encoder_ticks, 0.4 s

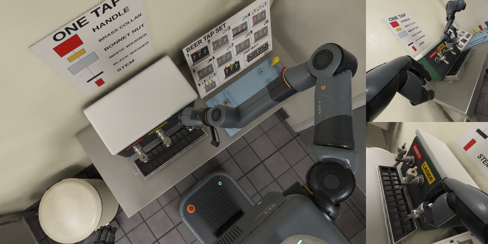R joints 79 67 -125 120 -3 -28 99, 458 -113 983, 0 0 -100, 81 59 0, 21, tips 16 27 123, 25 65 125, 6 64 124, -13 41 59. L joints -40 41 9 93 -49 58 69, 329 370 977, 37 -39 -84, -60 59 -54, 22, tips 17 -27 123, 25 -66 124, 6 -66 125, -14 -66 121. Torso joints 842. Base. Camera 316 44 2107, 15 -12 -98, -64 -76 0
2941,2807,627,3416,2010,1728,3180,21,16,27,123,25,65,125,6,64,124,-13,41,59,1597,2509,2155,3101,1489,2712,2832,22,17,-27,123,25,-66,124,6,-66,125,-14,-66,121,842,0,0,2048

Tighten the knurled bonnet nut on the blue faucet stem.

2865,2671,745,3473,2257,1195,3526,6,21,60,110,24,50,119,6,50,118,-13,42,57,1599,2509,2153,3099,1489,2712,2831,22,17,-27,123,25,-66,124,6,-66,125,-14,-66,121,843,0,0,2049
